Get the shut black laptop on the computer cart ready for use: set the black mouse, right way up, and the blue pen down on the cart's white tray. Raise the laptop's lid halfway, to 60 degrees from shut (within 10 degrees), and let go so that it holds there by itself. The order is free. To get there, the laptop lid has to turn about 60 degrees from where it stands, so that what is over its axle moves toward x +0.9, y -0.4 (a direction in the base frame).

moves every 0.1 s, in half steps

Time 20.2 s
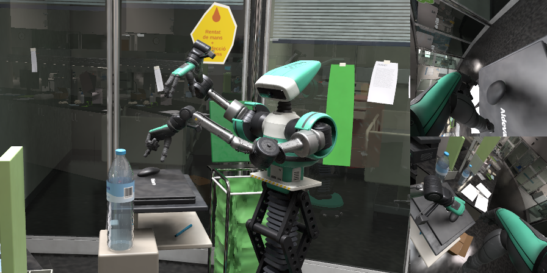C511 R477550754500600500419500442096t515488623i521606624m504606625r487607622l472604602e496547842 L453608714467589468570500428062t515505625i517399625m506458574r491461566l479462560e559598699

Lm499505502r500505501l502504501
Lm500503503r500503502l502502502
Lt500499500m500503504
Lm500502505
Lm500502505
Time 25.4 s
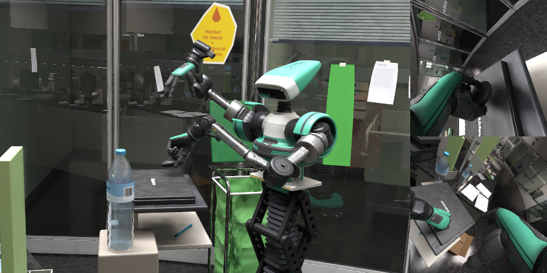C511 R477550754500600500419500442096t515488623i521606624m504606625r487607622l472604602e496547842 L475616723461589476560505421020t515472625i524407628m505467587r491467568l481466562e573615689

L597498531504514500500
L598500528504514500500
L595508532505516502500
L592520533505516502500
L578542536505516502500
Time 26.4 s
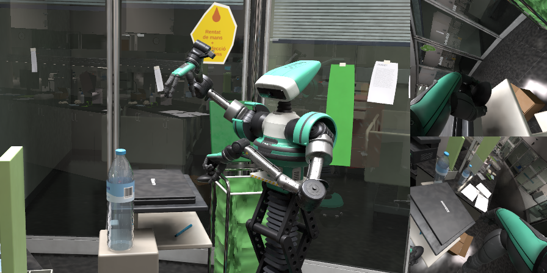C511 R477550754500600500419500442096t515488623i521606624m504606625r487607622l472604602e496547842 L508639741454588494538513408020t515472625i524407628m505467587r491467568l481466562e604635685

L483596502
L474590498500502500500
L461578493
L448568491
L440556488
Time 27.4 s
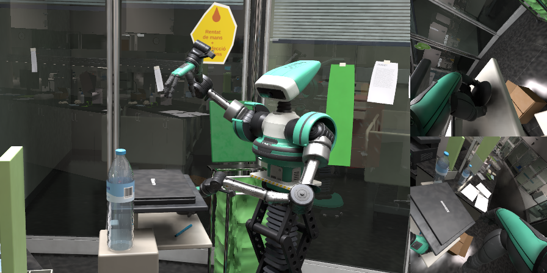C511 R477550754500600500419500442096t515488623i521606624m504606625r487607622l472604602e496547842 L487672737454588495536514408020t514472625i524407628m505467587r491467568l481466562e596641695

L487516496
L489516497
L493510499
hold
L500500500t502490498i499510501
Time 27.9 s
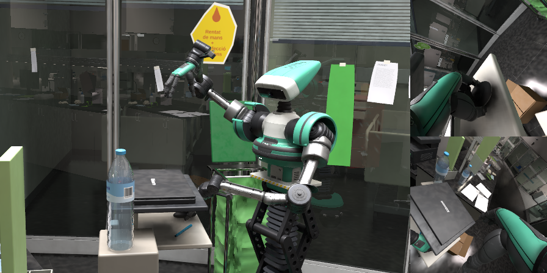C511 R477550754500600500419500442096t515488623i521606624m504606625r487607622l472604602e496547842 L484675737453588495536514408020t514472625i524407628m505467587r491467568l481466562e594641696

hold
Lt499508500i499505501
Lt499514500i499505501
Lt500515500i498497499
Lt500515499i498493498
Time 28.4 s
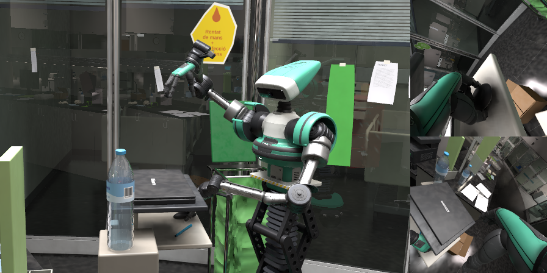C511 R477550754500600500419500442096t515488623i521606624m504606625r487607622l472604602e496547842 L484675737453588495536514408028t512483625i523412629m505467587r491467568l481466562e594641696

Lt501515499i500496499
Lt501515498i500503501
Li501503501
Lt502508499i500503501
Lt502504499i501496499
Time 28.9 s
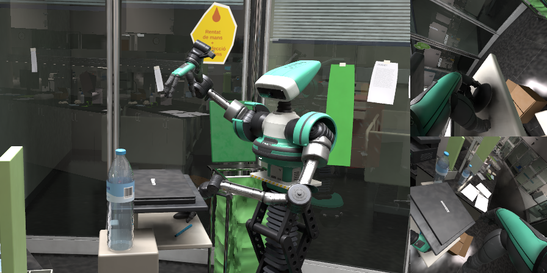C511 R477550754500600500419500442096t515488623i521606624m504606625r487607622l472604602e496547842 L484675737453588495536514408047t511501623i522411629m505467587r491467568l481466562e594641696

hold
Li500498500
Li499503501
hold
L503498501i500499500
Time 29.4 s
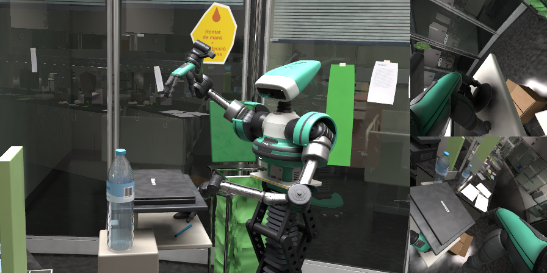C511 R477550754500600500419500442096t515488623i521606624m504606625r487607622l472604602e496547842 L484675737453588495536514408049t511502623i522410628m505467587r491467568l481466562e594641696

L507488501i501495499
L517476502t501501500
L527464504i500493498
L534458505i499493498
L537458506i499494499
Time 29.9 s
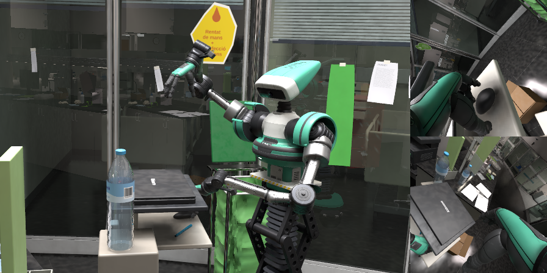C511 R477550754500600500419500442096t515488623i521606624m504606625r487607622l472604602e496547842 L490668737453588495537514408052t513503623i522406627m505467587r491467568l481466562e598641693

L537462506i499496499
L528464506i499495499
L522474504i500493498
L511488503
L503496501i500496499
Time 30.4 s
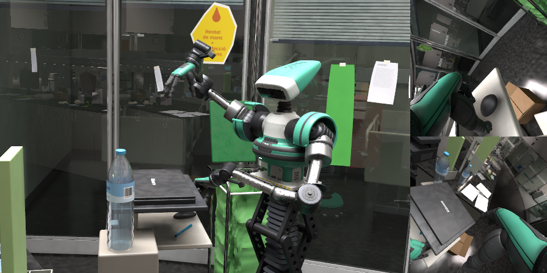C511 R477550754500600500419500442096t515488623i521606624m504606625r487607622l472604602e496547842 L497661739453588495536514408056t513503623i521397625m505467587r491467568l481466562e602640691

hold
hold
L508486489503496501500t501495500i494501500m501493491r499493498l498495498
L516470478505492502500t502488494i494507501m501489488
L523452466511486503500t502483486i495510501
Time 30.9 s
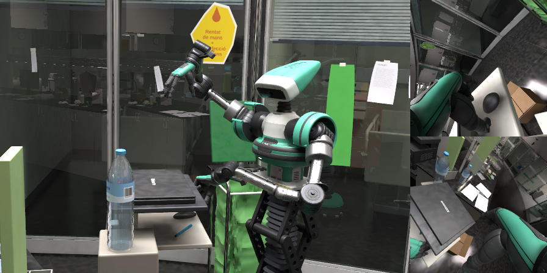C511 R477550754500600500419500442096t515488623i521606624m504606625r487607622l472604602e496547842 L498657736453588495540517410049t514494620i516400625m506458576r490461566l478462560e604639689

L523438457515480503500t502487485i498512500
L513424448518474504500t501495491i500511494
L504418446520472503500t501496496i500511489
L496418448521470505500i501511483
L491424448522468507500t501497499i501508491
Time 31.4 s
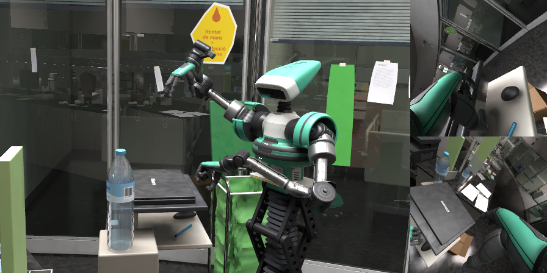C511 R477550754500600500419500442096t515488623i521606624m504606625r487607622l472604602e496547842 L501637723449586498559534427029t516483608i516421611m506456575r490460566l478461560e612636684

L488438452523468506500t501492498i501504503m500500498r500499499l501500499
L487454453522470504500t500499499i500499500m500501500r500499500l501500500
L486468456521470505500t500499499i500500498
L486478456522468507500t500494498i501508494m500500498r500500499l500499498
L484484456522468507500t501485496i502516494m500500497r500500497l500500497
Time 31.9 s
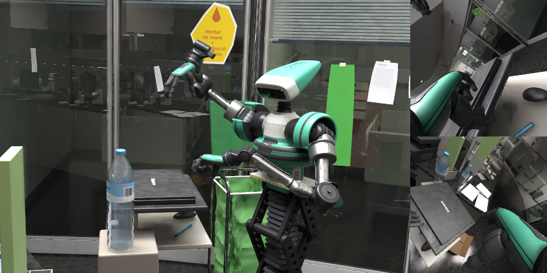C511 R477550754500600500419500442096t515488623i521606624m504606625r487607622l472604602e496547842 L497627710445583501574550455019t517476605i517428609m506457573r490460565l479461558e614636684

L482488457522470507500t501485496i502516494m500500497l501500497
L482492457521470505500t499509502i499494500m500500502r500500502l500500502
L482492457521468505500i498488502r500500502l500500502
L483492459521468505500r500500502
L485492463519472506500t500505501r500500501l500500501
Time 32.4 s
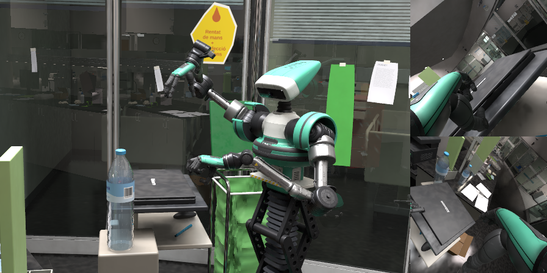C511 R477550754500600500419500442096t515488623i521606624m504606625r487607622l472604602e496547842 L493625699440580501580559487025t516481606i516425607m506457574r490460565l479461559e614641689

L479500468516478505500
L472510476511484503500
L469522484505490502500
L470526491
L480524497
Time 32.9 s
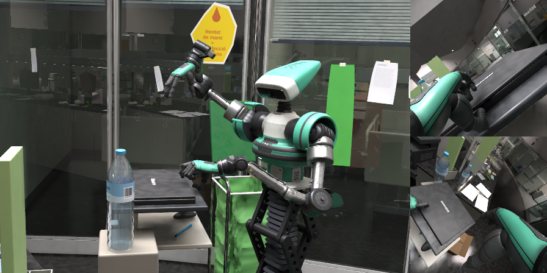C511 R477550754500600500419500442096t515488623i521606624m504606625r487607622l472604602e496547842 L485629694438579501579562500026t516481607i516425607m506457574r490460566l478461560e610644693

L490520498
L497514499
hold
hold
Lt500503500
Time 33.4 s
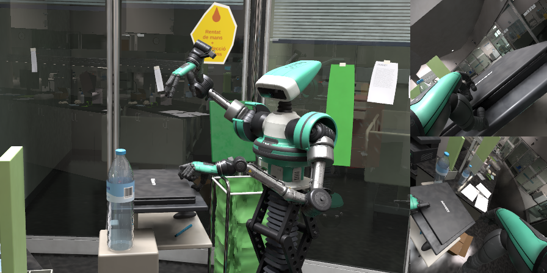C511 R478550754500600500419500442096t515488623i521606624m504606625r487607622l472604602e496547842 L485630694439579500579561500024t516480606i516425607m506457574r490460566l478461560e609644694

L496510500
L493504499t501503500
L493498499
L490496498
L487496498t501501500
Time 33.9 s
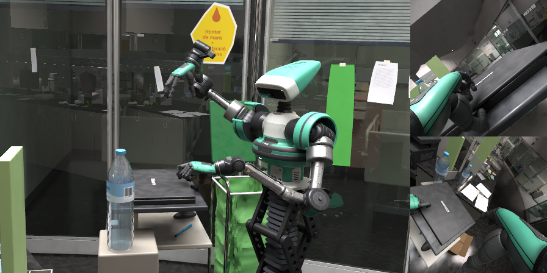C511 R477550754500600500419500442096t515488623i521606624m504606625r487607622l472604602e496547842 L483629693439579501579561500027t517483606i516425607m506457574r490460566l478461560e608644694

L490496498
L496496500t500499500
L496494500
L496494500
L496492500t499497499
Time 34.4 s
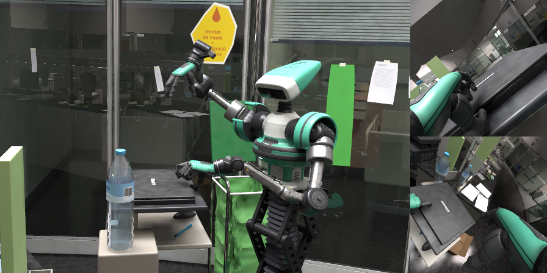C511 R478550754500600500419500442096t515488623i521606624m504606625r487607622l472604602e496547842 L483629693439579501579561500028t518484607i516425607m506457574r490460566l478461560e606643694

L496492500t498497499
L496492500
L496490500t498497499
L497490499
L499486498499500503500
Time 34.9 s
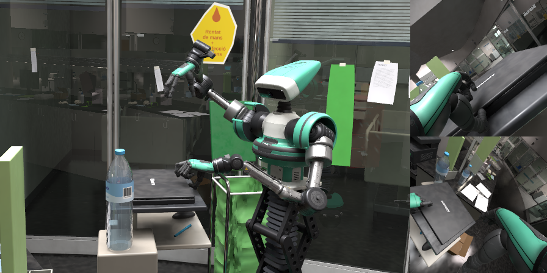C511 R477550754500600500419500442096t515488623i521606624m504606625r487607622l472604602e496547842 L482627693439579501579561500028t516483608i516425607m506457574r490460566l478461560e606643693

L499482498498500505500t499497498
L500476500499500507500
L500468500500500509500t498495496
L500462500501500511500t498494496
L500458500499500512500
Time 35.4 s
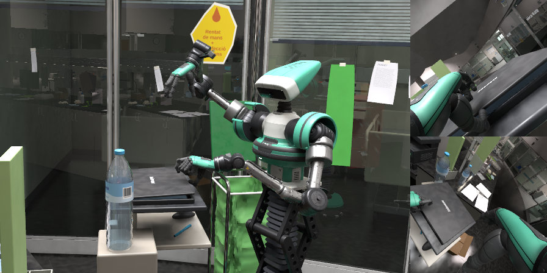C511 R477550754500600500419500442096t515488623i521606624m504606625r487607622l472604602e496547842 L482623693434575500575566500028t517484608i516425607m506457574r490460566l478461560e606643693

L498458501499500512500t498494495
L497460499500500509500
L496464500501500506500t499494495
L496470500
L498476501t499496495
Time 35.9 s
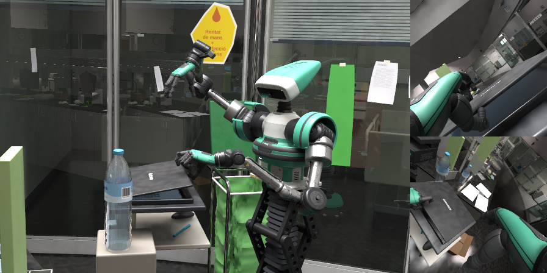C511 R477550754500600500419500442096t515488623i521606624m504606625r487607622l472604602e496547842 L481617693430571500571570500025t517481607i516425607m506457574r490460566l478461560e605643693

hold
L501486502
Lt499499496
hold
L501492502t498500497
L504502503
L505514502500500500500
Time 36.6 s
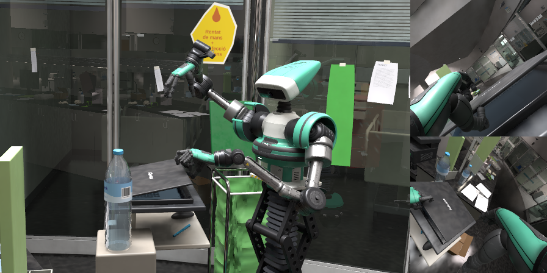C511 R477550754500600500419500442096t515488623i521606624m504606625r487607622l472604602e496547842 L481616693429571500571571500024t516479605i516425607m506457574r490460566l478461560e604643693

L505522502t499501498
L503526501t500503500
L497520499t500504502
L489512497
L480506497t500502501
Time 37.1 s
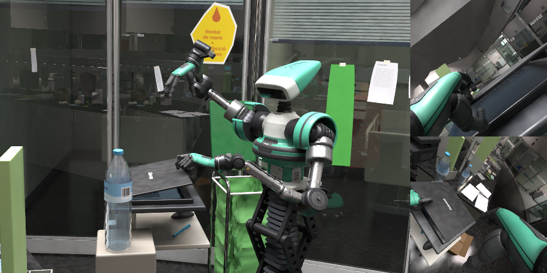C511 R477550754500600500419500442096t515488623i521606624m504606625r487607622l472604602e496547842 L481620693429571500571571500025t516481606i516425607m506456574r490460566l478461560e606644694

L474504498
L471500497
L472496494
L479482495
L487468498
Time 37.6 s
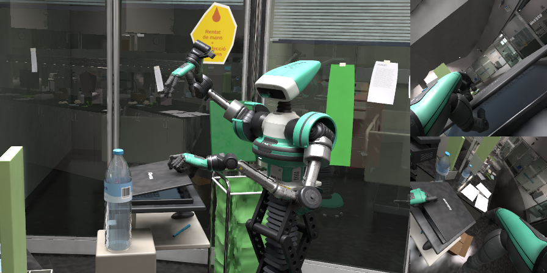C511 R477550754500600500419500442096t515488623i521606624m504606625r487607622l472604602e496547842 L474620691430571501571570500026t516482606i516425607m506457574r490460566l478461560e600641694

L493458499
L495452498
L490436498500500500500
L484428499498500496500t499496498
L477420499498500492500t499495497
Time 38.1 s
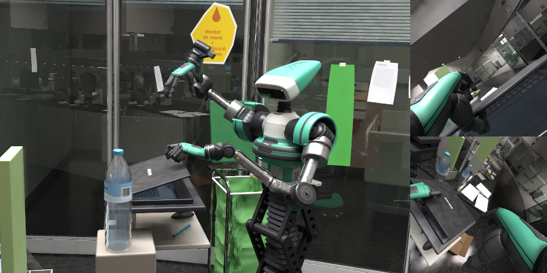C511 R477550754500600500419500442096t515488623i521606624m504606625r487607622l472604602e496547842 L471609691431572500572569500030t517485608i516425607m506457574r490460566l478461560e593636691

L471416497501500488500t498494497
L465414493500500487500
L459414494499500485500t498494496
L455420492499498485500
L453426493499500485500
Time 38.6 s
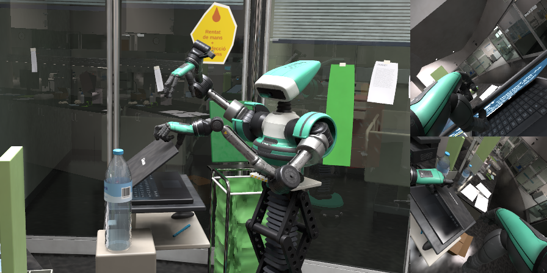C511 R477550754500600500419500442096t515488623i521606624m504606625r487607622l472604602e496547842 L461590689440580501580560500027t517483608i516425607m506457574r490460566l478461560e576619689

L456432494498500488500t498495495e447406503
L459438494499500489500e462402497
L463452494498498492500e474414498
L469462493e475438508
L475472495e481460512
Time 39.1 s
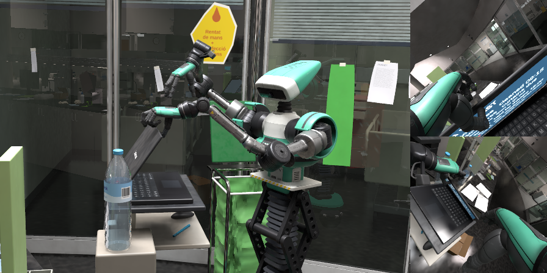C511 R477550754500600500419500442096t515488623i521606624m504606625r487607622l472604602e496547842 L451578687447585500585553500024t517480606i516425607m506457574r490460566l478461560e566598690

L480478497500500500500
L489488497t499499497
hold
Lt498499497
Lt498500498
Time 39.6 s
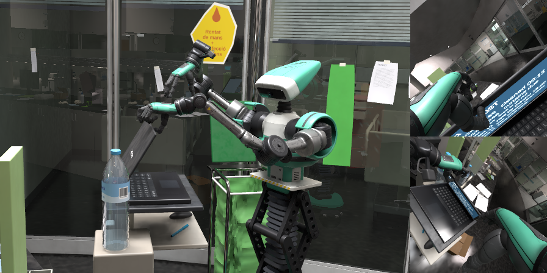C511 R477550754500600500419500442096t515488623i521606624m504606625r487607622l472604602e496547842 L448575686446584500584554500023t517479605i516425607m506457574r490460566l478461560e564594691

hold
Lt499502499
L500502500t499503499
L504496500t497508503i499495503
L513482502t495515513i499489512
L530476505t498515517i499486517
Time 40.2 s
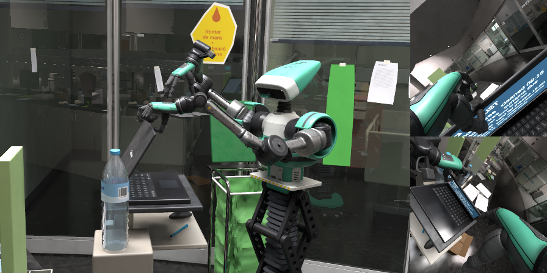C511 R477550754500600500419500442096t515488623i521606624m504606625r487607622l472604602e496547842 L449574686447585500585553500034t514486610i515419613m506457574r490460566l478461560e565594691

L550480510t501515514i500484512
L569494511t501515507i500486505
L584512515t502515501i500488499
L592526517i500492499
L594532516
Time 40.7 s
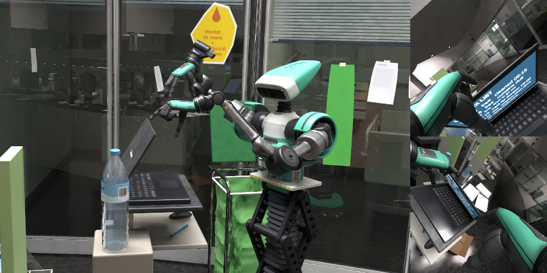C511 R477550754500600500419500442096t515488623i521606624m504606625r487607622l472604602e496547842 L468574690446584499584554500069t515510624i515396624m506457574r490460566l478461560e575604683

L587530516
L575526515t500501500
L558520512
L543514509
L528510506
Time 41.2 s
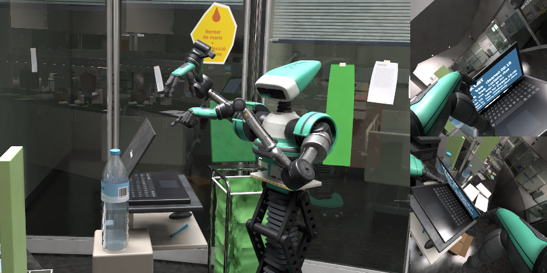C511 R477550754500600500419500442096t515488623i521606624m504606625r487607622l472604602e496547842 L485579694446584499584554500071t515512623i515396624m506457574r490460566l478461560e588613678

hold
hold
hold
hold
hold
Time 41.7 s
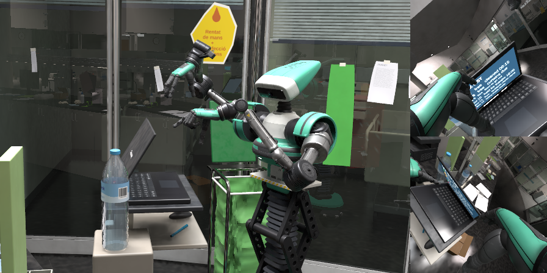C511 R477550754500600500419500442096t515488623i521606624m504606625r487607622l472604602e496547842 L487580694447585500585553500071t515512623i515396624m506457574r490460566l478461560e589613677

hold
hold
hold
hold
hold
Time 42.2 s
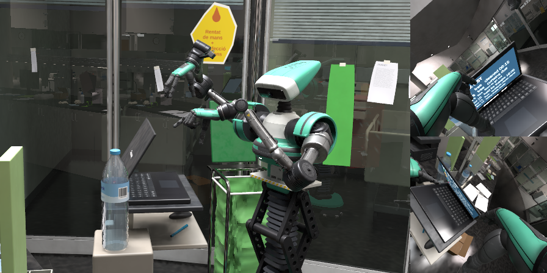C511 R477550754500600500419500442096t515488623i521606624m504606625r487607622l472604602e496547842 L487580694447585500585553500071t515512623i515396624m506457574r490460566l478461560e589613677

done
